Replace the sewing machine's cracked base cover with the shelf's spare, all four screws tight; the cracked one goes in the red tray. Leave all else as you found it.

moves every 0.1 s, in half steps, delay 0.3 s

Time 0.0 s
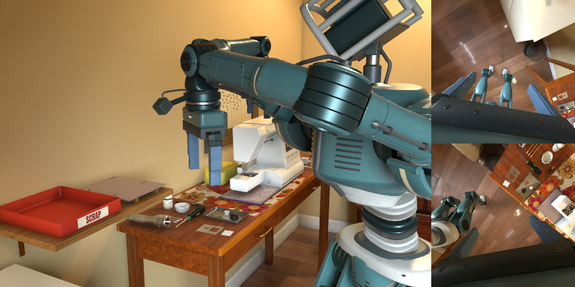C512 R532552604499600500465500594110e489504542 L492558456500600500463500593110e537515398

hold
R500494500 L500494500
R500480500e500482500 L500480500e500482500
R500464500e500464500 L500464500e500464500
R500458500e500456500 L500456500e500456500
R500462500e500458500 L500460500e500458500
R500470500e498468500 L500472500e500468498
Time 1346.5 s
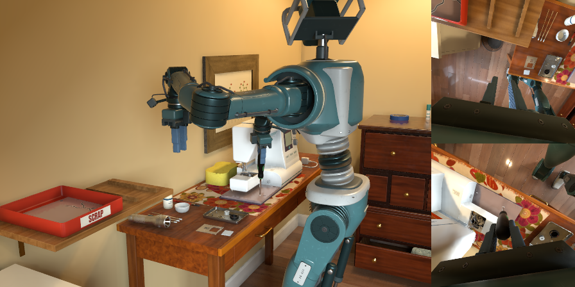C512 R542609680500596526496526404025e579548730 L470573573500600501547500588024e494531503

R500506500501610530500
R500504500501608530500
R500504502499608530500e514522497
R498504502499610528500
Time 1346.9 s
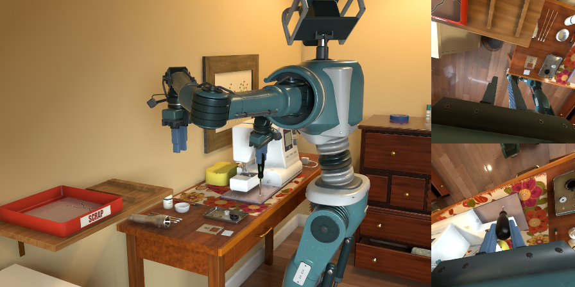C512 R541609680501596527431520431025e580552729 L470573573500600501547500588024e494531503

R498504502500602526500
R500500500501564516500
R502496500500518504500
R502496502499462490500
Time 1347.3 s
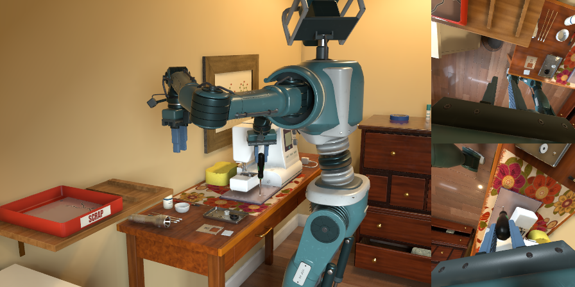C512 R541609680501596526401498510025e582559728 L470573573500600501547500588024e494531503

R502498502498418476500e491462511
R502500500497398472500e485448511
R500500500499394472500
R500500500499394472500
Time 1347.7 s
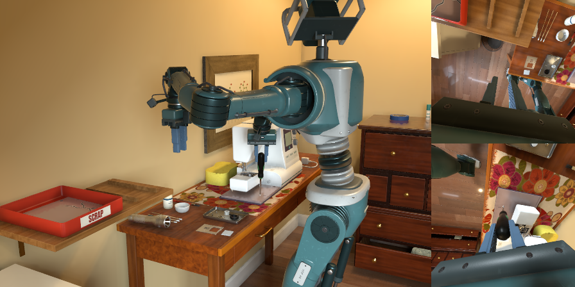C512 R541608680501597526401504488025e581556728 L470573573500600501547500588024e494531503

R502498502497394472500
R502498502497394470500e494472505
R500498502499394472500
R498500500499394472500
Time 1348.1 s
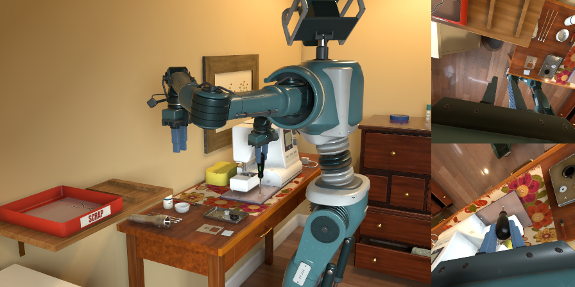C512 R541608680501597526442521421025e579549730 L470573573500600501547500588024e494531503

R500500500499394472500
R500498502499394472500e492472501
R500498502497394470500
R498498502499394470500
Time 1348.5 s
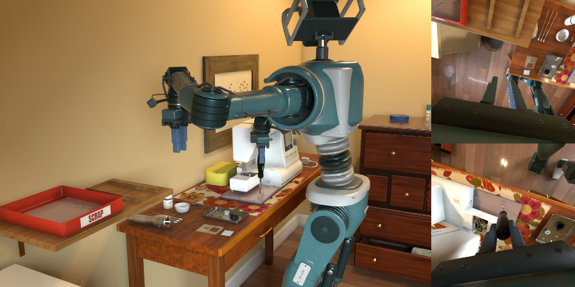C512 R541608680501597526510526404025e578545730 L470573573500600501547500588024e494531503

R498500500499394472500
R498500500499394472500
R498500500497394470500e490472497
R496498500497394470500
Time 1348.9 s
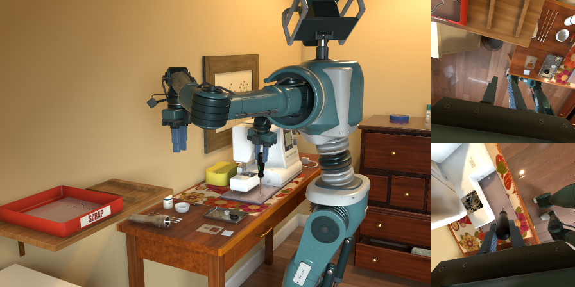C512 R541608680501597526586513451025e576539730 L470573573500600501547500588024e494531503

R498498500499394472500e496490498
R498500500499394472500
R498500498499394470500
R498500498499394470500
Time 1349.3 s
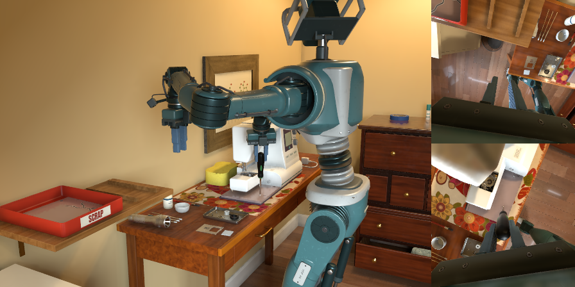C512 R541608681501597526598494518025e575535730 L470573573500600501547500588024e494531503

R500500498499394472500
R500500498497394472500
R500500498497394470500e489472495
R500500498499394470500
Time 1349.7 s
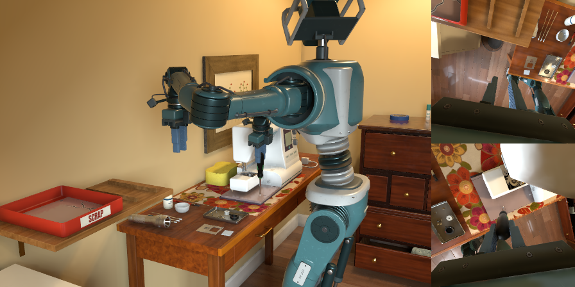C512 R540608680501597526552477582025e573532729 L470573573500600501547500588024e494531503

R500500498499394472500
R500500498499394472500
R502500498500402474500
R500498498501438484500
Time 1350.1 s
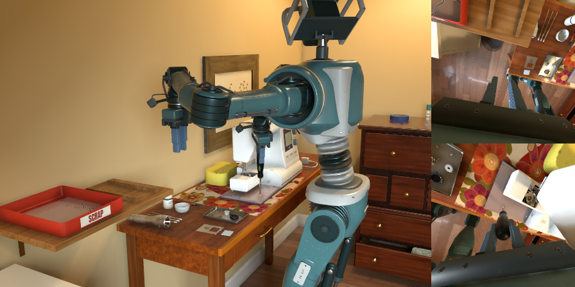C512 R540608680501597526463476590025e570526728 L470573573500600501547500588024e494531503

R500498500499478494500
hold
hold
hold
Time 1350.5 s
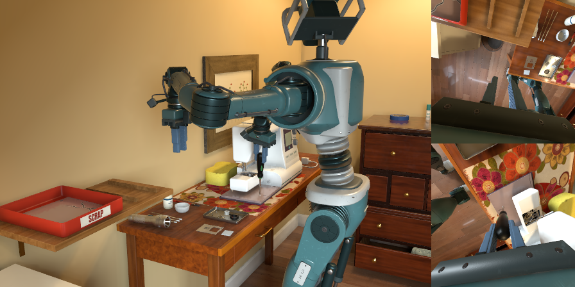C512 R541608679501597526423484562025e569524727 L470573573500600501547500588024e494531503

R500500502
R500504502
R500508502
hold
hold
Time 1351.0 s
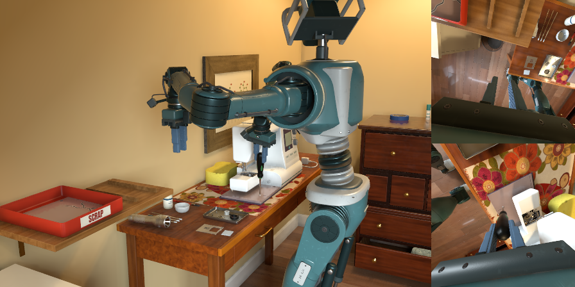C512 R541608680501597526423484562025e569524727 L470573573500600501547500588024e494531503

hold
R500500502
R500496500
R500496500
R502496498
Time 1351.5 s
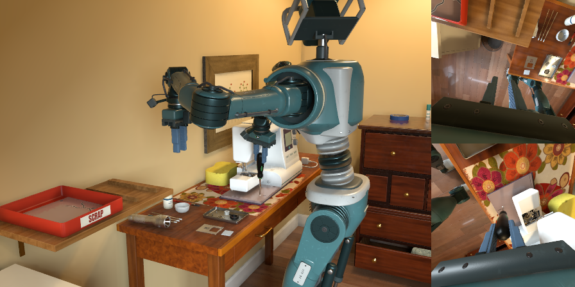C512 R541609680501597526424484562025e569524727 L470573573500600501547500588024e494531503

hold
hold
hold
R498500500
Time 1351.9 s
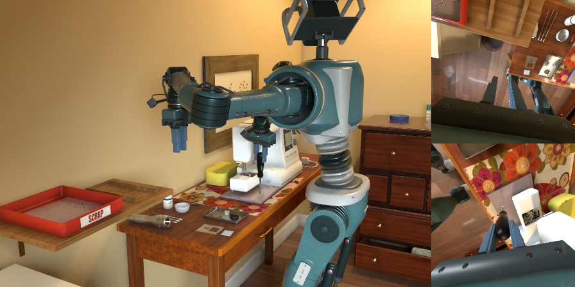C512 R541608680501597526424484562025e570524727 L470573573500600501547500588024e494531503

hold
R500504500
R500508502
hold
hold
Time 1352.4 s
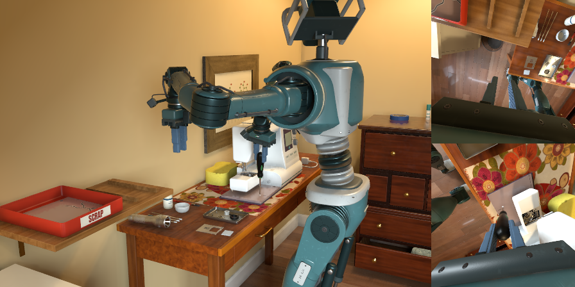C512 R541608680501597526424484562025e569524727 L470573573500600501547500588024e494531503

R500504500501544512500
R500504502502588524500
R500504502501604530500e511520507
R500504504501606530500
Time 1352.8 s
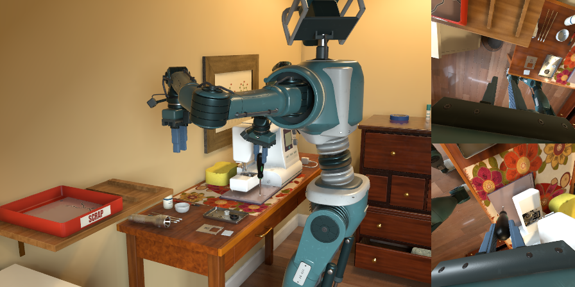C512 R541609680501597526433481572025e569525727 L470573573500600501547500588024e494531503

R500504502501608530500
R500504504501608530500
R500504504501606530500
R502504504501606530500e513518507
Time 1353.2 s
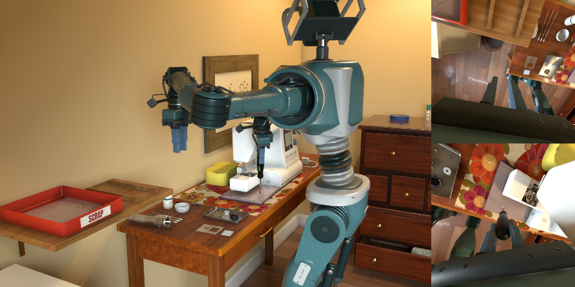C512 R541609680501596526497474596025e571528728 L470573573500600501547500588024e494531503

R502504502501608530500
R502504502501608528500
R502504502501606528500
R502504502501606530500
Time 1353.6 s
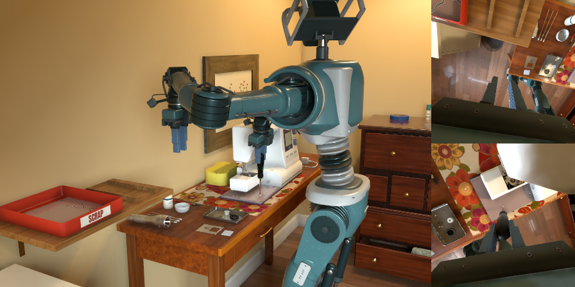C512 R541609680500596526579483559025e574534729 L470573573500600501547500588024e494531503

R502504502501608530500
R502504502499608530500e512520501
R502506502501608530500
R502506500501608530500
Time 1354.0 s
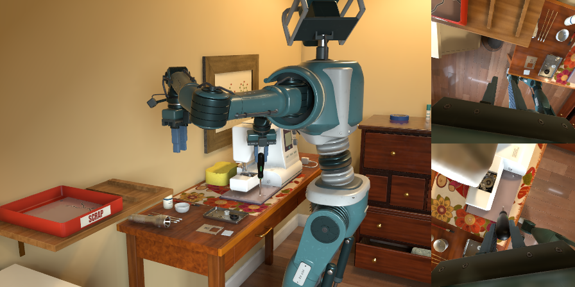C512 R541609680501596527600501494025e575538730 L470573573500600501547500588024e494531503

R502506500501606530500
R502506500501606528500
R502506500499608528500e510520499
R502506500501608530500
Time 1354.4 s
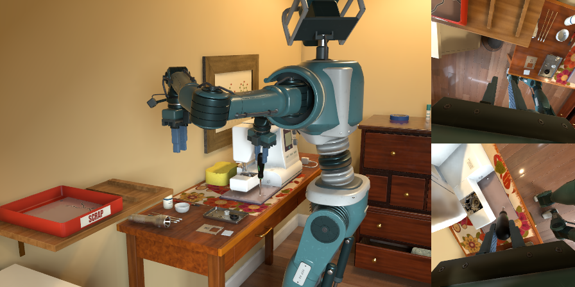C512 R541609680501596527555522419025e578544730 L470573573500600501547500588024e494531503

R502506500501608530500
R500506500501608528500
R500506500501606528500
R500506500501606528500e508524495
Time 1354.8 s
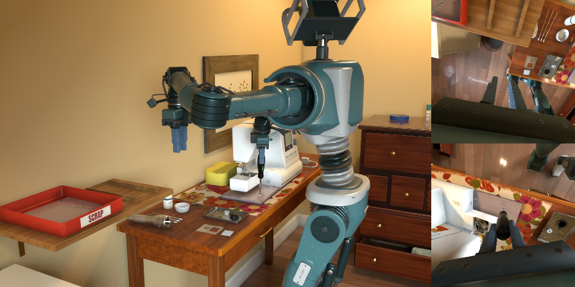C512 R542609680500596526475526407025e579549730 L470573573500600501547500588024e494531503

R500506500501608528500
R500504500501608528500
R500506500501608528500
R500504502500600526500e510522495
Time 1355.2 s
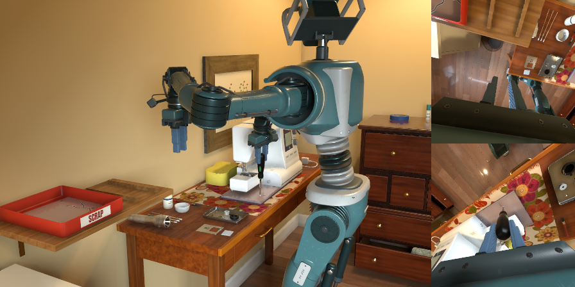C512 R541609680501596526412513454025e581555729 L470573573500600501547500588024e494531503

R500500502499564516500
R500498502498516504500
R502498500499460488500
R502498500500416478500e487464507
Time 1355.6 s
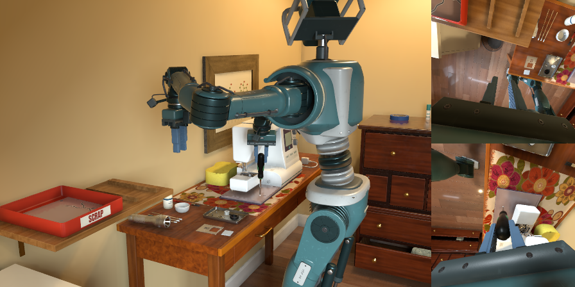C512 R541609680500597526402495519025e582559728 L470573573500600501547500588024e494531503

R502498500499398472500e483452510
R500498500499396470500
R500500500499394470500
R502500502497394472500e494470505
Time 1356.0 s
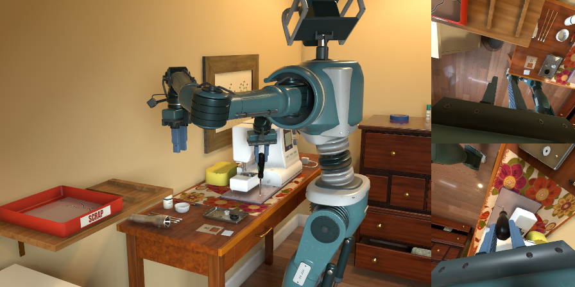C512 R541609680501597526405509469025e581553729 L470573573500600501547500588024e494531503

R502498502497394472500
R500498502499394472500
R500500502499394472500
R500498500497394470500
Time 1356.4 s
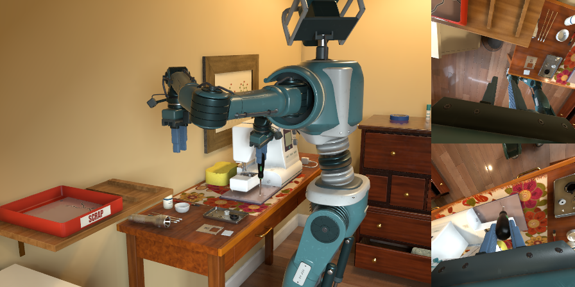C512 R542609680501597526450523416025e579549730 L470573573500600501547500588024e494531503

R500498502499394470500
R498500502499394472500e490474499
R498500500497394472500
R498498500497394472500
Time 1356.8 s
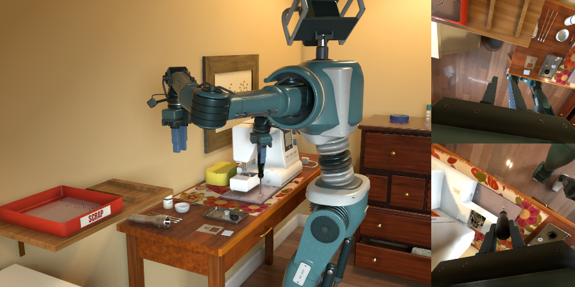C512 R542608680501597526540523412025e578543730 L470573573500600501547500588024e494531503

R498498500499394472500
R498500500499394470500
R496500500499394470500
R498500500499394472500
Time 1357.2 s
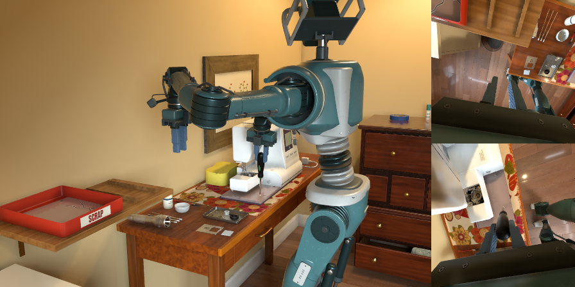C512 R541608680500597526595508469025e576538730 L470573573500600501547500588024e494531503

R498500500497394472500
R498500498497394470500
R498500498499394470500
R500498498499394472500
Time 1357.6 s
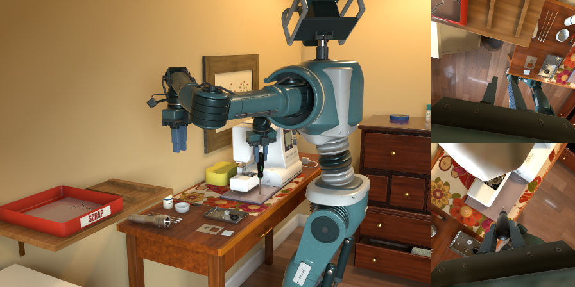C512 R541608681500597526588487546025e574534730 L470573573500600501547500588024e494531503

R500500498499394472500
R500500498499394472500
R500500498499394470500e487476493
R500498498499394470500
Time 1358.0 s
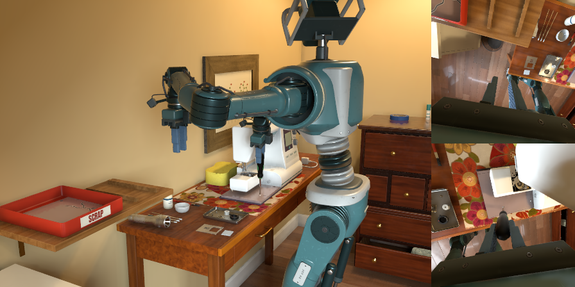C512 R540608680501597526524475594025e572530729 L470573573500600501547500588024e494531503

R500500498499394472500
R502500500500402474500
R500500500498438482500
hold
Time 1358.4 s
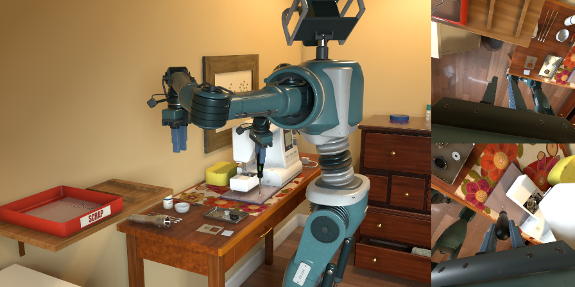C512 R540608680501597526453477586025e570527728 L470573573500600501547500588024e494531503

hold
hold
hold
hold
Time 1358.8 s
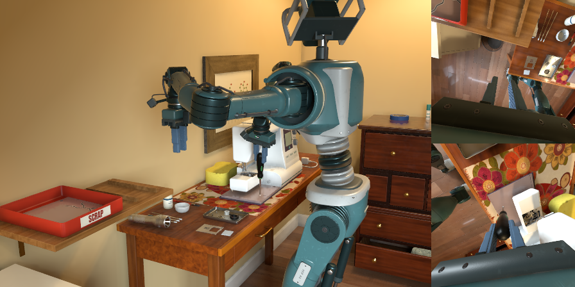C512 R540609680501597526424484562025e569524727 L470573573500600501547500588024e494531503

R500502500
R500506502
R500506502
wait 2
R502504502501544512500
R502504502502588524500e507518505
R500504502501604530500
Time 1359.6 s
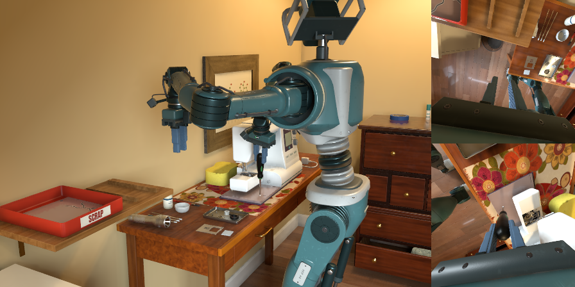C512 R540609680501597526424484563025e569525727 L470573573500600501547500588024e494531503

R500504502501606530500
R500504502501608528500e509522505
R500504504501608530500
R502504504501608530500
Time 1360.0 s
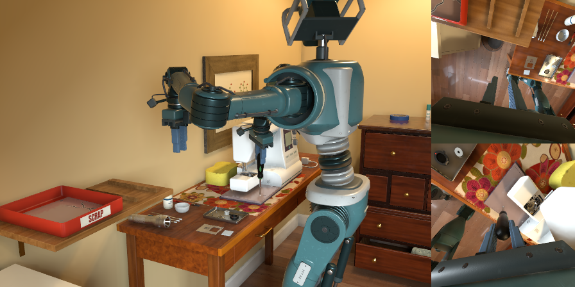C512 R541609680501596526477475594025e571529728 L470573573500600501547500588024e494531503

R502504504501608530500
R502504504501608530500e512522505
R502504502501606528500
R502504502501606528500
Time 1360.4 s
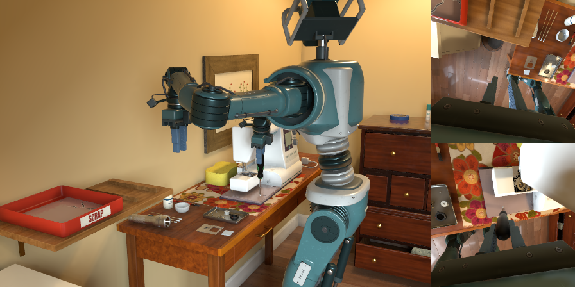C512 R541609680501596526556478580025e573534729 L470573573500600501547500588024e494531503

R502504502501608530500
R504504502501608530500e512518505
R502504502501608530500
R502506502501608528500
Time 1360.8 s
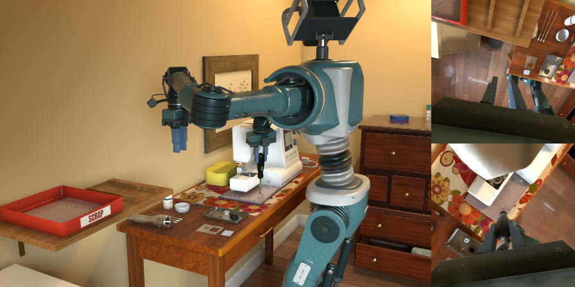C512 R541609680501596527597492524025e575537730 L470573573500600501547500588024e494531503

R502506500501608528500
R502506500501608530500
R502506500501608530500
R502506500499608530500e514524501
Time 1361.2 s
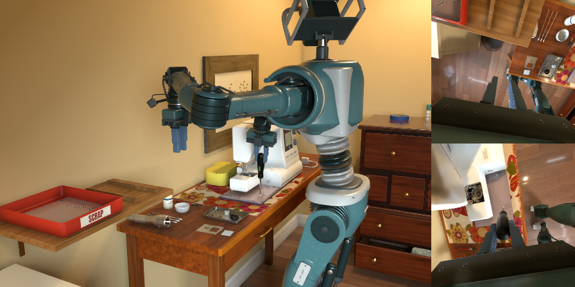C512 R541609680501596526578516439025e577543730 L470573573500600501547500588024e494531503

R502506500499608528500
R500506500501608528500
R500506500501608528500e508524497
R500506500501608528500
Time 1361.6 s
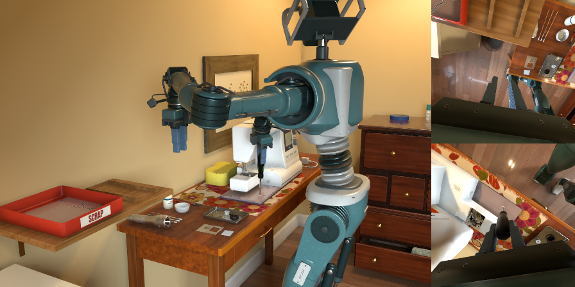C512 R542609680500596526506526404025e579548730 L470573573500600501547500588024e494531503

R500506500501608528500
R500506500501608528500
R500506500501608528500e512526497
R500506500501608528500
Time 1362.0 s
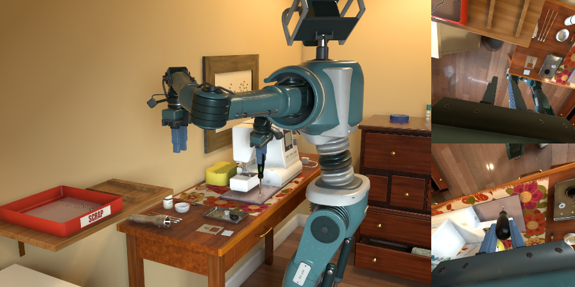C512 R541609680501596526431519431025e580554729 L470573573500600501547500588024e494531503

R500504502500600526500
R500500502499564516500
R502498502500516504500
R502498500499460488500
